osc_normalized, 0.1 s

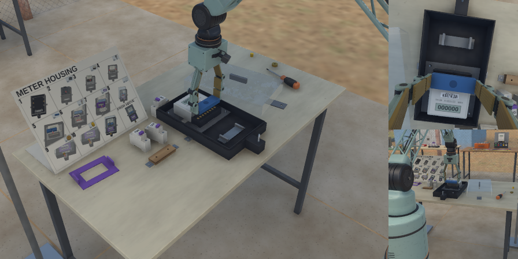R 889 0 99, 0 2 -100, 1 100 2, 116. Camera 82 963 966, 52 -58 -62, -74 -67 0

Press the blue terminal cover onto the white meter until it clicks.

[0.000, -0.003, -0.032, -0.001, -0.002, 0.008, -0.21]
